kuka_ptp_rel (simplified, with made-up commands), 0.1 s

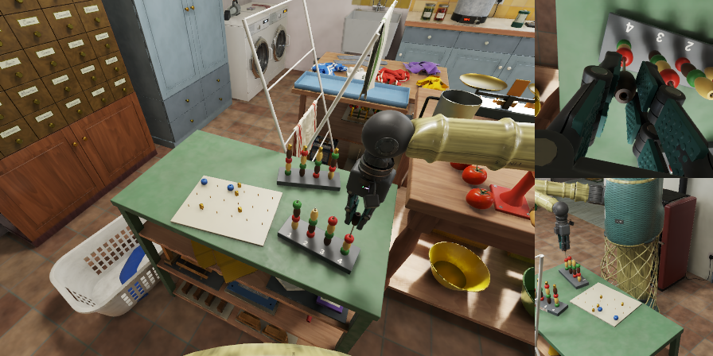R joints 111 61 73 133 98 85 -76, 532 -219 190, 0 0 -100, 55 84 -1, 17. Torso joints 626. Base. Head 0 43. Camera 134 0 680, 74 0 -68, 0 -100 0

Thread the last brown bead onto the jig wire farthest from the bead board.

PTP_REL {A1 -0.22, A2 -0.01, A3 -0.24, A4 0.09, A5 -0.39, A6 -0.25, A7 0.09}
GRIP(13.3)
